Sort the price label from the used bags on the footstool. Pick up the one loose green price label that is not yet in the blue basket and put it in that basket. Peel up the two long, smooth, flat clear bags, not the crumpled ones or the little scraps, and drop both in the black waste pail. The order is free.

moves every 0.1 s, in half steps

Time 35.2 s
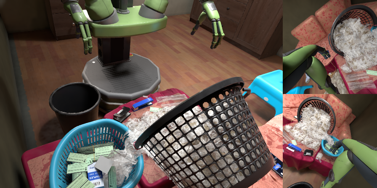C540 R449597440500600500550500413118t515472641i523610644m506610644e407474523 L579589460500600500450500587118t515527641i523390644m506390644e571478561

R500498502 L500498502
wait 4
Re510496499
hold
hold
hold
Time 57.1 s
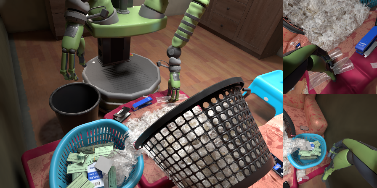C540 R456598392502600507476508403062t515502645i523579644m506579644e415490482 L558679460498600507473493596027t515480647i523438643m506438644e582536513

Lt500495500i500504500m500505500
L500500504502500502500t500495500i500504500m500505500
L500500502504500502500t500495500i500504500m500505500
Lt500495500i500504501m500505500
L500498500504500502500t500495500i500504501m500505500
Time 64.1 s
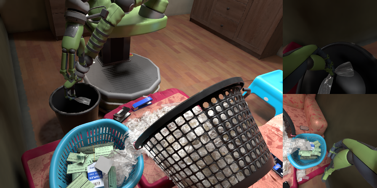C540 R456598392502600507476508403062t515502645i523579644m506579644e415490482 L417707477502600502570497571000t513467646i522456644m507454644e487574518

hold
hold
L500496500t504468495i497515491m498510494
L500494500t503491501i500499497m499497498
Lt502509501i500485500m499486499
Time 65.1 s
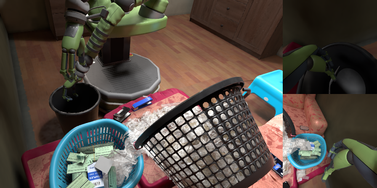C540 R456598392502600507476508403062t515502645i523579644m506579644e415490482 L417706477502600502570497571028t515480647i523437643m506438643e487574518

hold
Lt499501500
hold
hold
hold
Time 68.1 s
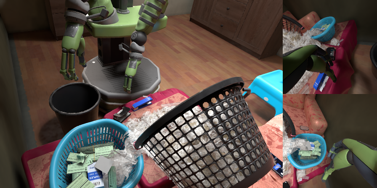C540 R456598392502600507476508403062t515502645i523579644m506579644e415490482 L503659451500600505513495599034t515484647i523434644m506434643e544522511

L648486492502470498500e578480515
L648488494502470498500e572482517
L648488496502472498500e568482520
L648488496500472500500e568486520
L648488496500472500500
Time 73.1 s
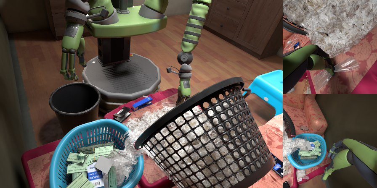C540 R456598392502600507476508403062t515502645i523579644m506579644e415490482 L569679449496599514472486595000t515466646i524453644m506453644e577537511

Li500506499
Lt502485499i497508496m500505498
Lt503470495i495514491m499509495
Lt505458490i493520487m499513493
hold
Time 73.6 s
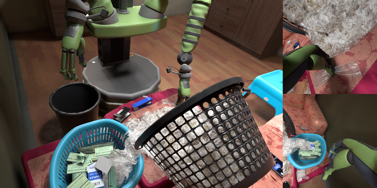C540 R456598392502600507476508403062t515502645i523579644m506579644e415490482 L569679449496599514472486595000t512464645i523457643m506453644e577537511

L502496502t506460491e494498499
L500484502t506460491i494519489m499515493e490486501
L500466502m499516492e486470505
L500438500e479446512
L496414500e465428517
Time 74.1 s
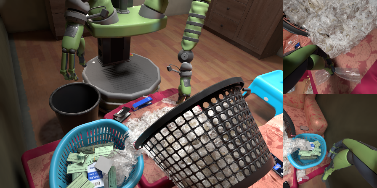C540 R456598392502600507476508403062t515502645i523579644m506579644e415490482 L569675449496599514472486595000t512462646i523458643m507451645e575533511

L486394499e442410521
L468384497e414402524
L441396495e387412518
L421418493e373434512
L417444494e374458506
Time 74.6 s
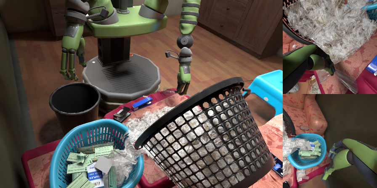C540 R456598392502600507476508403062t515502645i523579644m506579644e415490482 L562655448496599513473486595000t512462646i523458643m507451645e560516516

L425462493e386474502
L449478497e420488501
Le454496500
L490496501e480500500
Le492502499
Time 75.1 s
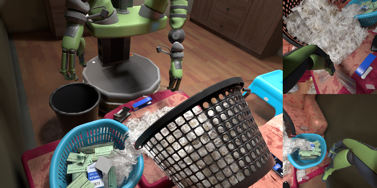C540 R456598392502600507476508403062t515502645i523579644m506579644e415490482 L552651447496599514472486595000t512462646i523458643m507451645e545512516

Le496502498
Le498502498
Le498502498
Le500502498
hold
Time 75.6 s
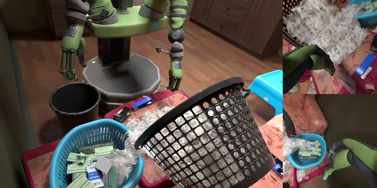C540 R456598392502600507476508403062t515502645i523579644m506579644e415490482 L551651447496599514472486595000t512462646i523458643m507451645e545512516

hold
hold
L500498502
hold
hold
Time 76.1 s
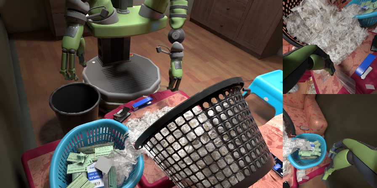C540 R456598392502600507476508403062t515502645i523579644m506579644e415490482 L551651447496599514472486595000t512462646i523458643m507451645e545512516

hold
Le520502500
hold
Le550502501
Le558504503
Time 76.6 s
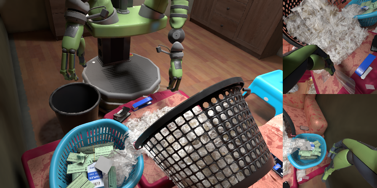C540 R456598392502600507476508403062t515502645i523579644m506579644e415490482 L551651447496599514472486595000t512462646i523458643m507451645e549512516

L490500501500502500500e556508501
L464502497500508500500e522508498
L429504494500514500500e483510492
L397506491500522500500e453514486
L373508490500526500500e446518485
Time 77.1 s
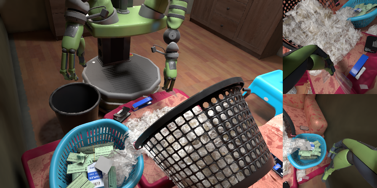C540 R456598392502600507476508403062t515502645i523579644m506579644e415490482 L543651446497599514478486597000t512462646i523458643m507451645e552514516

L358510487500530500500
L352510485500530500500
L348510486500532500500
L346510486500532500500
L348512488500532500500
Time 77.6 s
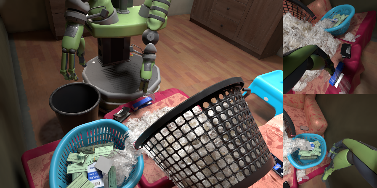C540 R456598392502600507476508403062t515502645i523579644m506579644e415490482 L514654443501599515499485599000t512462646i523459642m507451645e540519512

L349512492500532500500e444542483
L349516498500532500500e446548483
L350520506500532500500e444552483
L351526516500532500500e442554485
L354530525502532502500e439554490
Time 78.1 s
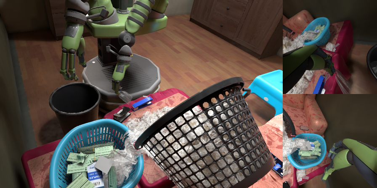C540 R456598392502600507476508403062t515502645i523579644m506579644e415490482 L485658442505599515520484597000t511462646i522460642m508451645e529528509

L357534539502532502500e433554492
L360540549500532502500e430550498
L367544558500532500500t508461490
L372548566500530500500i496513492
L374552572500530500500
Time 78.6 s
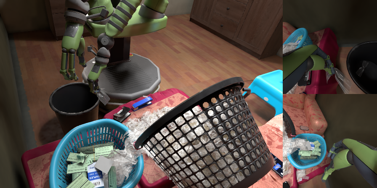C540 R456598392502600507476508403062t515502645i523579644m506579644e415490482 L457666451508599515541483590000t510461645i521465639m508449646e515538509

L378554575500532502500
L381558577500532502500
L382562575500532502500
L388572573500532500500m497520490
L398584566500528500500
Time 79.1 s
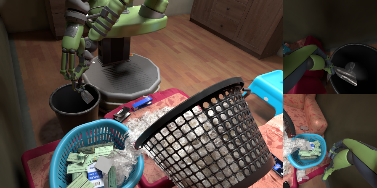C540 R456598392502600507476508403062t515502645i523579644m506579644e415490482 L433678465511599514560483579000t509460645i520466639m508448646e500549512

L413600556
Re500502498 L434612546t508465490i497511493m499523488e448618523
L455612530t507466490i496513493m500521489e462616522
L474602518e474608518
L485584511e484588518
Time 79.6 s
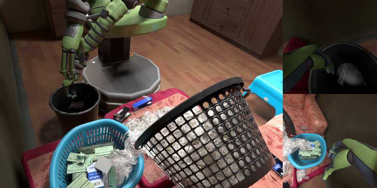C540 R456598392502600507476508403062t515502645i523579644m506579644e415490482 L420699474512598513565482573000t512451645i521465640m502454645e491571516

L492562505t503512501i502491504m504501499e489566515
L496536502e495542509
Le496522504
Lt500513500i501496502
Lt499513500i501497502
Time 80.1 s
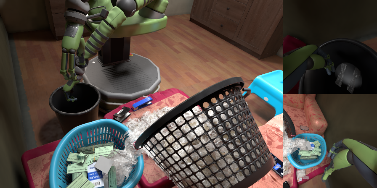C540 R456598392502600507476508403062t515502645i523579644m506579644e415490482 L419707474512598513565483574000t515449644i523459643m505461641e489580517

Lt498513500i502497502
Li502498502m500495503
Lt497512500i502498502
hold
Li501498502m500494504
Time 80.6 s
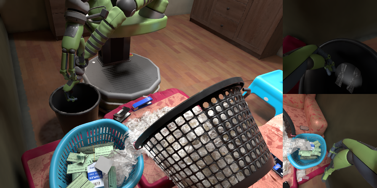C540 R456598392502600507476508403062t515502645i523579644m506579644e415490482 L419707474512598513565483574000t515452643i526457645m505462641e489580517

hold
Lt496510500
Lm499494504
hold
hold
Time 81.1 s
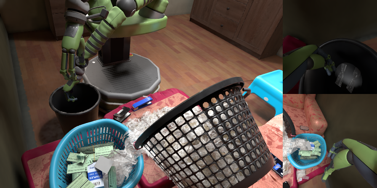C540 R456598392502600507476508403062t515502645i523579644m506579644e415490482 L419707474512598513565483574000t515453643i526456646m504462641e489579517

Lt497509499i501500500
hold
hold
hold
Li499500500
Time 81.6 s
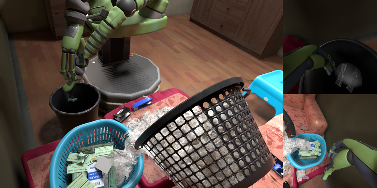C540 R456598392502600507476508403062t515502645i523579644m506579644e415490482 L419707474512598513565483574000t515452643i527456646m504461642e489579517

Lt498510499
Li499501500
hold
Lm499495503
hold
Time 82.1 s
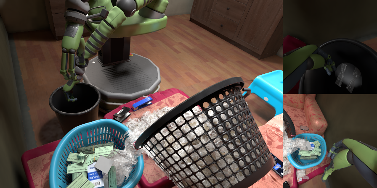C540 R456598392502600507476508403062t515502645i523579644m506579644e415490482 L419707474512598513565483574000t515452643i527455646m504461642e489579517

hold
hold
hold
L500470502i500501499
L500440502t497517500i500494501m500490503
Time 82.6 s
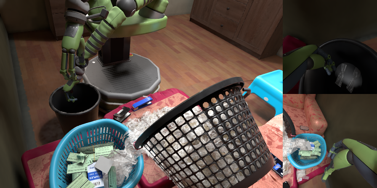C540 R456598392502600507476508403062t515502645i523579644m506579644e415490482 L419707474512598513565483574000t515452643i527455646m504460643e489579517

L502402504t498528501i501483501m500477504
L507384509t498532500i500476500m498472503
L522374524t498528499i500480499m498473503
L538378539t499524498i500487498m501486499
L551394552i498494498e504354522
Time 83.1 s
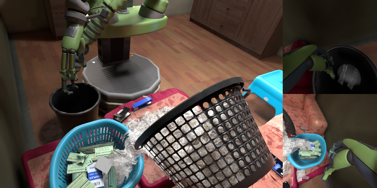C540 R456598392502600507476508403062t515502645i523579644m506579644e415490482 L421685477511599512566483574031t514475646i527430646m502428646e489555517

L558414559t499516498i497497499e503370530
L553436555t500510498m501500499e508402523
L545454548t500507499i498499500m501500499e517430512
L531472531m501500499e516460505
L518486518t500505499
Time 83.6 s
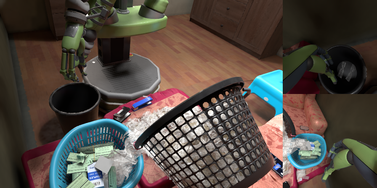C540 R456598392502600507476508403062t515502645i523579644m506579644e415490482 L430672486511599512566483574046t514488646i524427645m505427644e491535521

Li499500499m501500499
Lt501503500
Lm501500500
hold
hold
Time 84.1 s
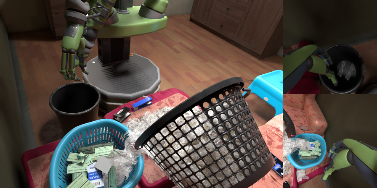C540 R456598392502600507476508403062t515502645i523579644m506579644e415490482 L431672487512599513565483574050t515492646i523427644m506427644e492534521

hold
hold
hold
hold
hold
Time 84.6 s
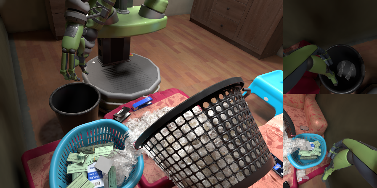C540 R456598392502600507476508403062t515502645i523579644m506579644e415490482 L431672487512598513565483574050t515492646i523427644m506427644e492534521

hold
hold
hold
hold
hold
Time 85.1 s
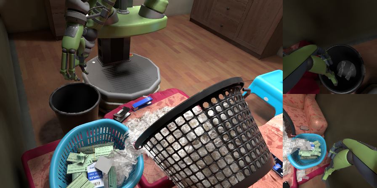C540 R456598392502600507476508403062t515502645i523579644m506579644e415490482 L431672487512598513565483574050t515492646i523427644m506427644e492534521

hold
hold
hold
hold
hold
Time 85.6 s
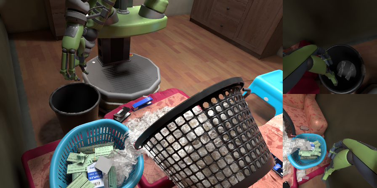C540 R456598392502600507476508403062t515502645i523579644m506579644e415490482 L431672487512598513565483574050t515492646i523427644m506427644e492534521

done
